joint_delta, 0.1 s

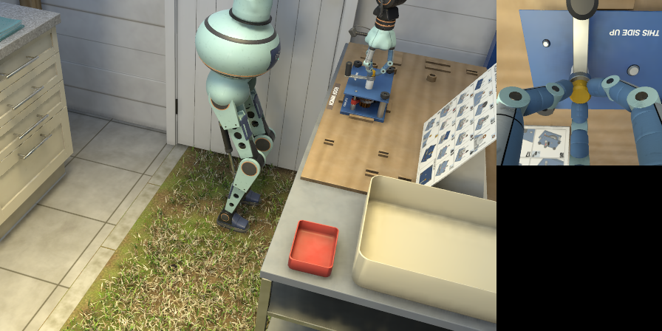R joints 32 34 89 3 53 -93, 464 -290 994, -1 0 -100, 51 86 0, 15, tips 0 -15 145, 15 8 146, -11 7 146. Torso joints 308. Base. Camera 443 -1948 1755, -17 79 -59, 96 27 8

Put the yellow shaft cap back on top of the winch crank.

R500500500500500501486t500503499i496498499m503498499 B500500500
